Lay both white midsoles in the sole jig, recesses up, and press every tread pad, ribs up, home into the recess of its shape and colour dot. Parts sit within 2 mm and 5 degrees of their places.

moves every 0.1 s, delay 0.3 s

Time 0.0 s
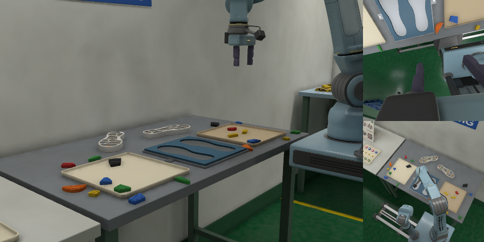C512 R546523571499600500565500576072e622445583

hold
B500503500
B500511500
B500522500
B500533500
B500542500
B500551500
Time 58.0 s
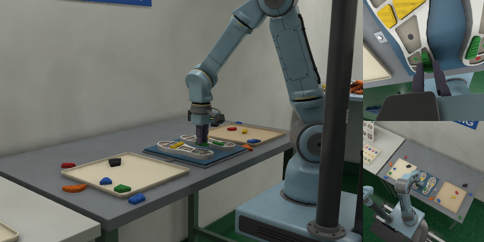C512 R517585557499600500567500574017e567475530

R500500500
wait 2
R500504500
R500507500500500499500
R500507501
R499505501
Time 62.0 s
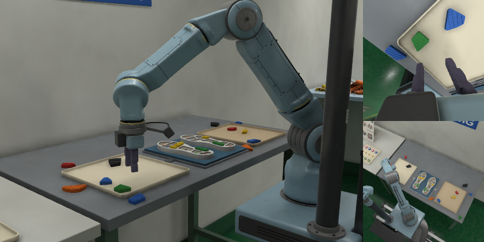C512 R469585488500600501456499590041e536492508

R500503501
hold
hold
hold
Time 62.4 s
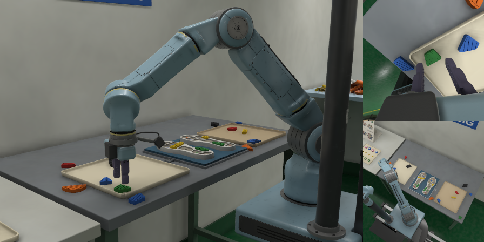C512 R466590483499600500447499585041e532496505

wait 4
R501500501
hold
R500500500
hold
R500503500
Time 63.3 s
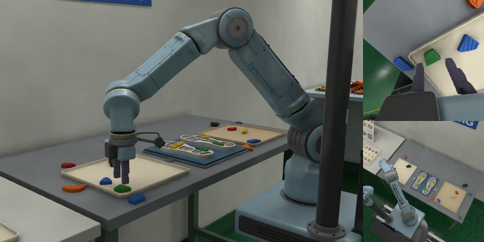C512 R466590483499600500447499585041e532496506

R500509500
R499513500
R499511500
R499506501500500500485
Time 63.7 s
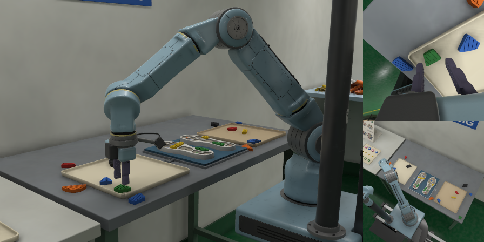C512 R466591483499600500447499585041e531496506

R499502502
hold
hold
hold
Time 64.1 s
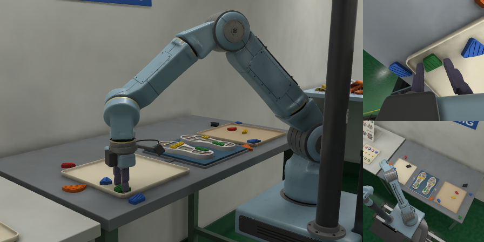C512 R465595483499600500447499585035e530498505

hold
R500500500500500500490
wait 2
R503494504500504500500
R507488510500510500500
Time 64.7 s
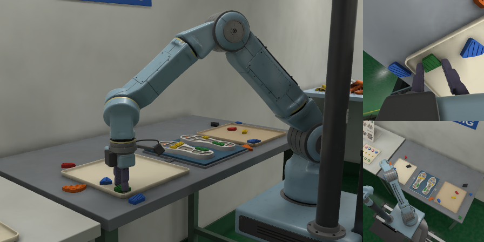C512 R465595484499600500447499585034e529498505

R516485522500520500500
R523488533500529500500
R529489542500537500500
R532490546500541500500
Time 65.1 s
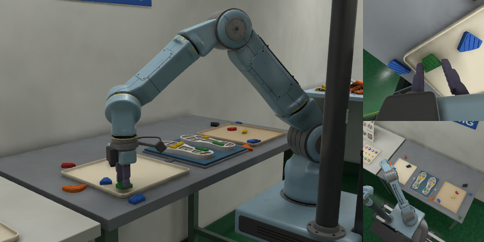C512 R467592486499600500453499588034e532496506

R533491548500543500500
R533493548500543499500
R533494548500543499500
R533495548501543499500
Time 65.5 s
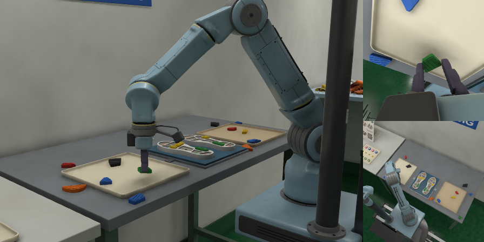C512 R478587503499600500504500600034e543486511

R534495549501544499500
R533496548500543500500
R533496548500543500500
R533496548500543499500
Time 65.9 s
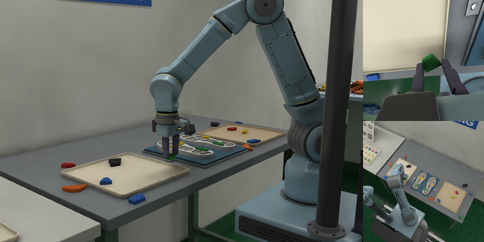C512 R493584524499600501564500577034e554480517

R534497549500544499500
R533498548500543500500e512497508
R533498547500543500500
R533498547500543499500
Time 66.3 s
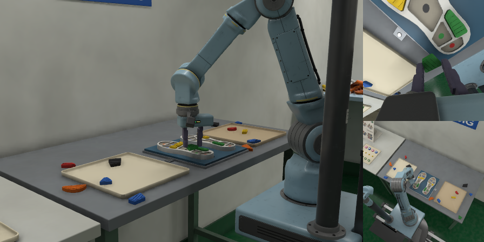C512 R508583544500600500598500522034e563476523

R532499547500542499500
R530501545500540500500
R527502540501535500500
R522503533500529500500
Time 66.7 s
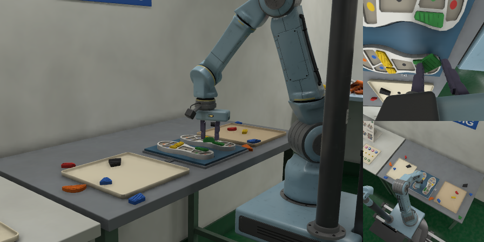C512 R523582565500600500590500457034e568475527

R514506520500518500500
R507509510500508499500
R502506503501503499500
hold
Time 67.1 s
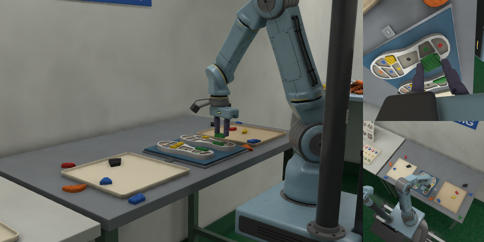C512 R534582582500600500556500417034e566475532

hold
hold
R500500500
hold
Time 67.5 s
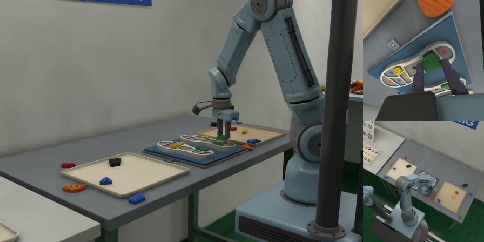C512 R536585585500600500549500413034e562477533

hold
R500504499
R500508499
R499508500
R499506500
R500505500
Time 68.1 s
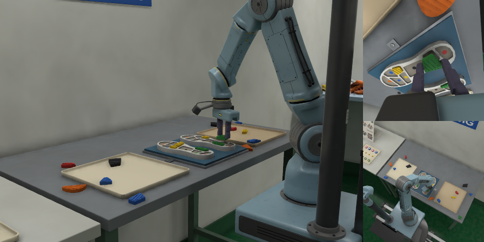C512 R536586585500600500549500413034e561477533

R501505500
R500505499
R500507500
R500507500
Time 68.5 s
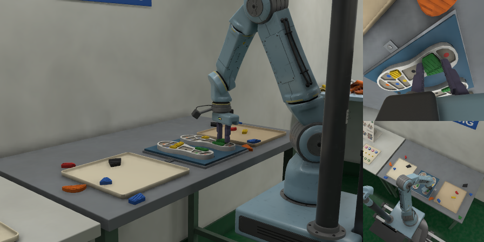C512 R536588585500600500549500413034e559478534

hold
hold
R500501501501500501514
R500500502501500501507
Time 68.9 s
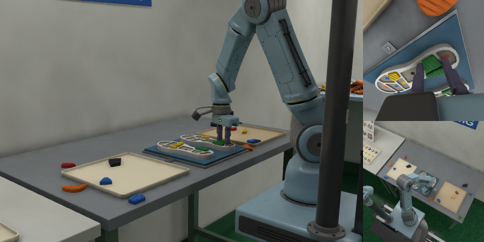C512 R536590585500600500549499413034e558478535

hold
hold
hold
hold
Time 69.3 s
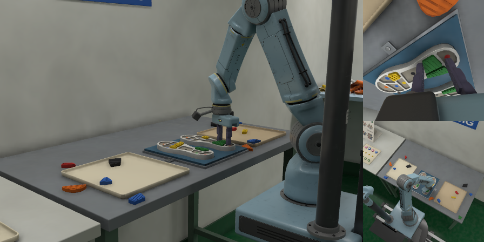C512 R536590585500600500549500413041e559478535

hold
R501492502500499500500
R503484508500497500500
R511483525500491500500
R519487542500485500485
R524492552500481500500
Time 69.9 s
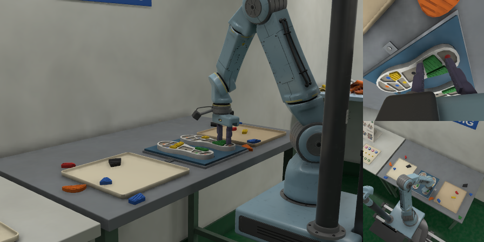C512 R536589585500600500550500413041e560478534

R525495555500479500500
R525499558500479499500
R527501560501478500500
R527503560501478500500
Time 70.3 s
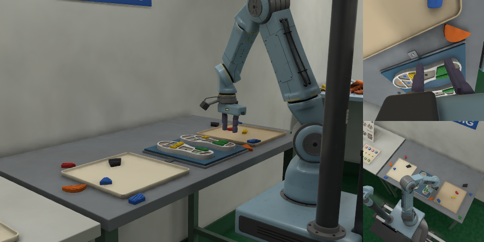C512 R543583601500600500566500425034e562478542

R527505560501478500500
R524509554500480500500
R520512544500483500500
R513514529501489500500
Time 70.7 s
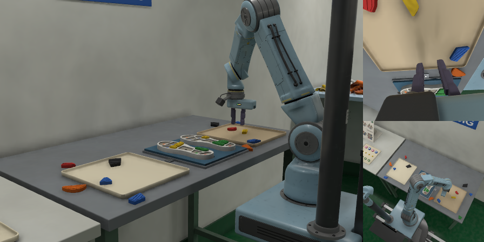C512 R555583627500600500587500450026e560484560

R505514513501495500500
R501509503
R500505501
hold
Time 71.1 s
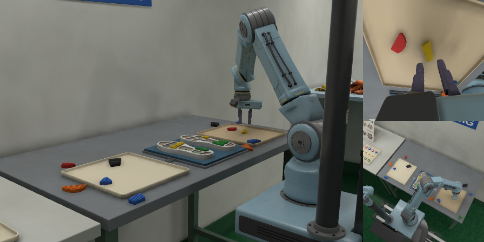C512 R564588646501600500596499474026e562492578

hold
hold
hold
R499506499
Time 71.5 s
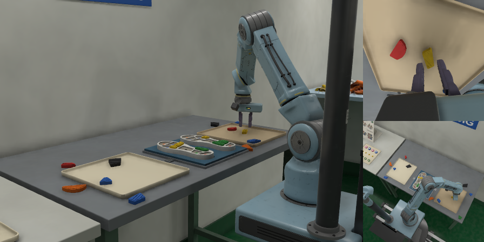C512 R564590647501600500597500474026e562493579

R499511499
R500512500
R501509500500500500485
hold
R501501499
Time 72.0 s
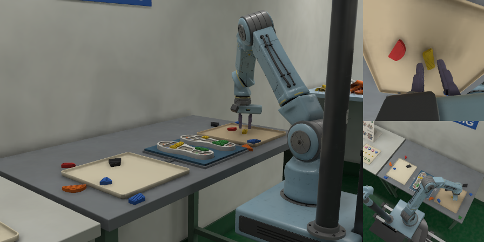C512 R564592647501600500597500474026e561494580

R501500500
R501500500
hold
hold
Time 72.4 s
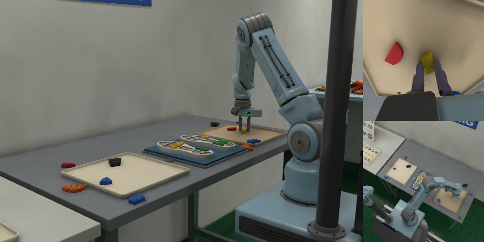C512 R564595646501600500597499474019e561495581

R498493498500501500500
R493486493500503500500
R483483482500507500500
R473484472500511500500
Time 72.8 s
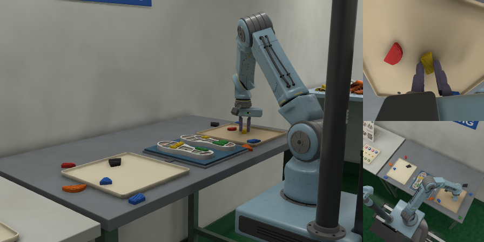C512 R565595646501600500597500474019e561495581

R466486464500514500500e484487464
R462488460500515500500
R459490457500516500500
R459492456499517500500
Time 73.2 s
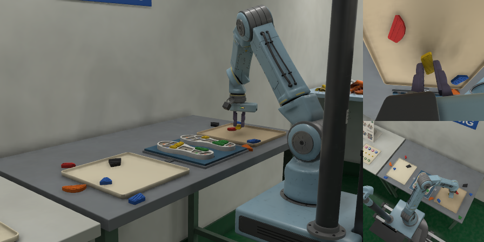C512 R554587635500600501591500459019e557489568

R459494457499517500500
R459495458500516500500
R460496458500516500500
R461498460499516500500
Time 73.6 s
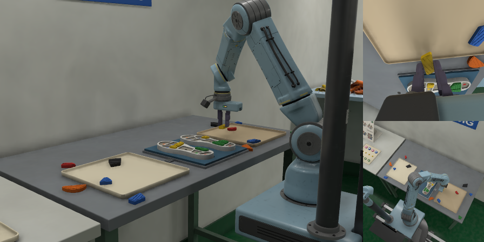C512 R538583619500600501580500440019e553485555

R466501464499514500500
R473503471500511501500
R484506482500507501500
R493508493
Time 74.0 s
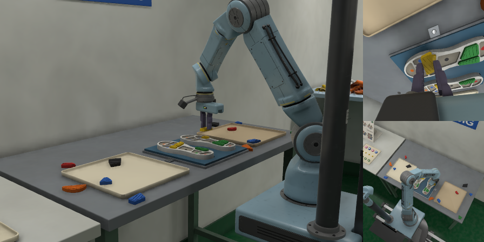C512 R521582601501600500564500423019e549484541

R498507499
R500502500
R500500500
hold
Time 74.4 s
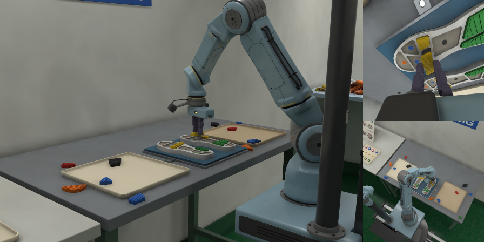C512 R515585595500600500557500418019e545485536

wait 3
R500503500
R500507500
R499508500
R500506500
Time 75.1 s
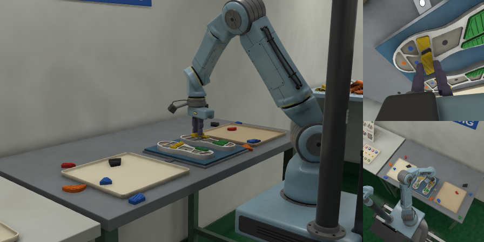C512 R515585595500600500557501418019e545485536

R500505500
R500505500
R500506500
R500506500
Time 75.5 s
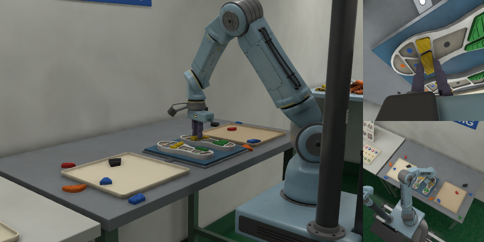C512 R515588595500600500557501418019e543486537

R500504500
hold
hold
R499501501501500500515
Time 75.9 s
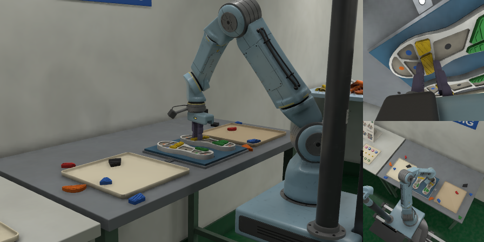C512 R515590595500600500557500418019e542487537

R499500501500500500507
hold
hold
hold
hold
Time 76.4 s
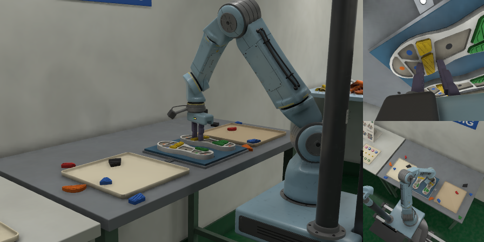C512 R514590595500600501557500418026e542487537

hold
R501492502500498500500
R504484506500496501500
R511483519499488502500
R519487533498479502524
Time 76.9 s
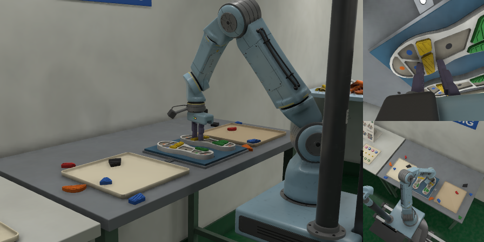C512 R515589595500600500558500418026e543486537

R525491544497473502500
R528494547496470503500
R528498548496469503500
R529499549496468502500
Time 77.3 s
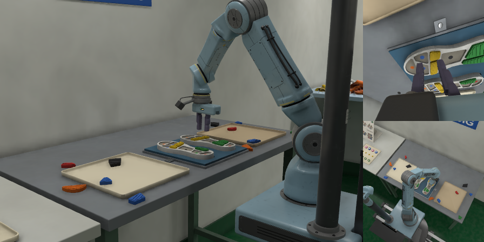C512 R521583605498600498575500433028e548484543

R530500550495467501500
R531502551495467501500e507519545
R531505549496469501500
R529507546496470500500
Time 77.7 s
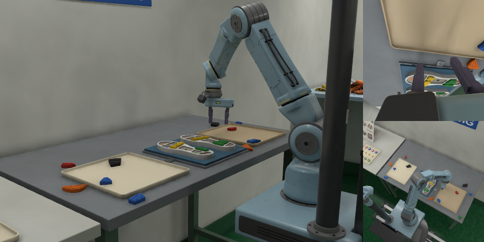C512 R533582626498599490597500475050e553488561

R526510541496473499500
R520512533497478499500
R512513520498487500500
R505513509500494500500
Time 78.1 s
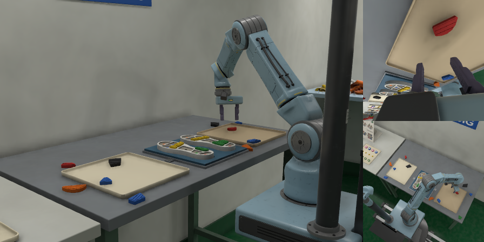C512 R547584647504598483598500521050e557497581

R501508502
R500504500
hold
hold
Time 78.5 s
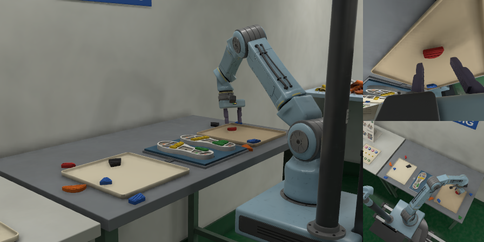C512 R551589655508598481593500538050e559504591

hold
R500505500
R500511500
R500512500
R501509500500500500484
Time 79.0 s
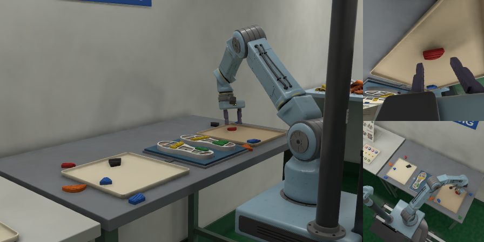C512 R551590655508598482593500538050e558504591

hold
R502502501
hold
hold
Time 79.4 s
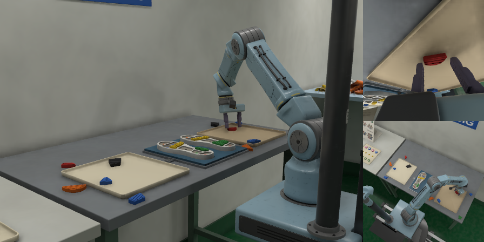C512 R551594655508598482593499538044e558506592

hold
R500500500500500500490
hold
hold
R499493495500499500500
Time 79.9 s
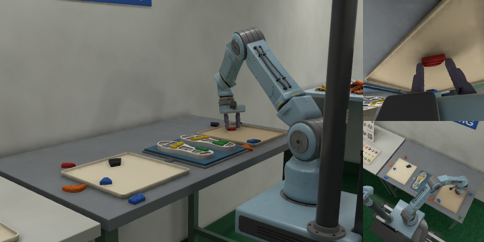C512 R552594655508598482593500538040e558506593

R499486487500497500500
R497482470500494500500
R494484454500490500500
R492485441500486500500
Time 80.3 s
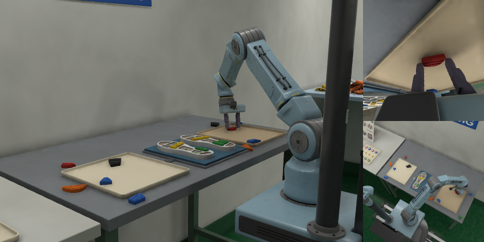C512 R552593654508598482592500538040e558505592

R493487435500485499500
R492489432500484500500
R491492431499484500500
R492493430499484500500
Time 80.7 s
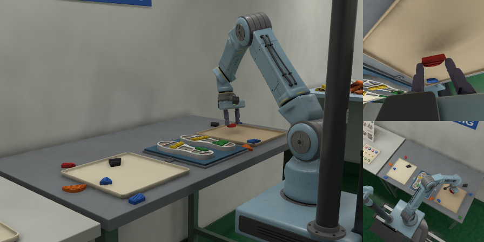C512 R549586636510598484586500551040e560492577

R492494431500484500500
R492496433500484500500
R492498435500485500500
R493500443500487500500
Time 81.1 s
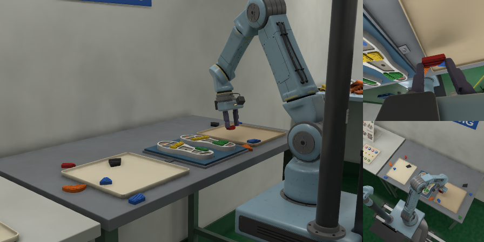C512 R546583606514598486572500570040e566480557

R495503454499489500500
R496507471499493500500
R498508487
R499506496
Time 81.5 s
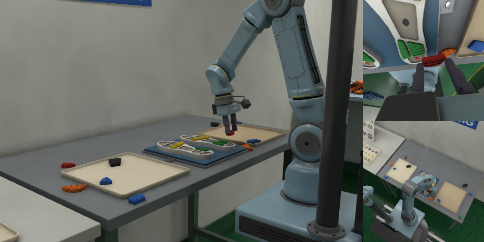C512 R542582579516598491555499584040e574474541

hold
hold
hold
hold
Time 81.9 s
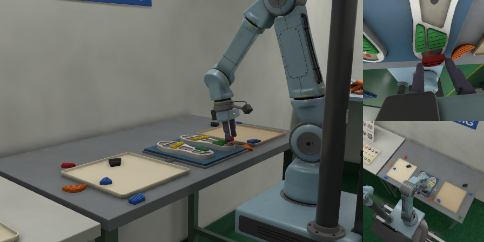C512 R541584571516598491549500587040e574474539

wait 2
R500503500
R500507500501501500500
R500508500
R500506500
R500505501
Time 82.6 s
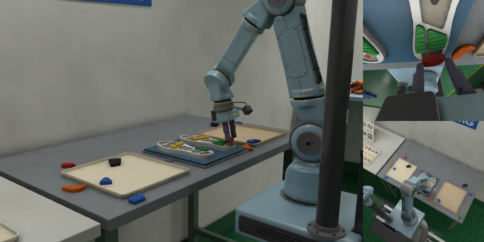C512 R541585571516598491550500587040e574474540

R500505501
R500505500
R500506500
hold
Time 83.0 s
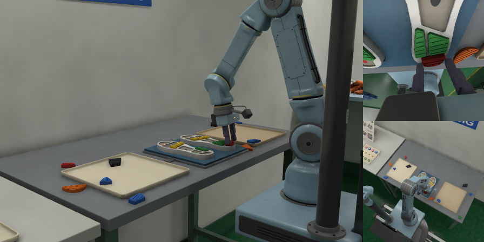C512 R541588571516598491550499586040e572475541

hold
R500501500500500500515
R500500499500500500507
hold
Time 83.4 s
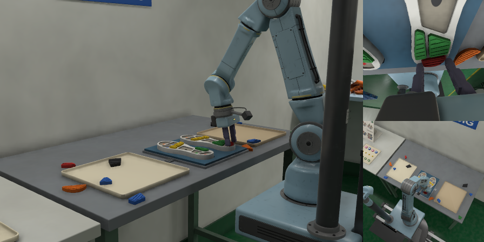C512 R541589571516598491550499586040e570475541

hold
hold
hold
hold
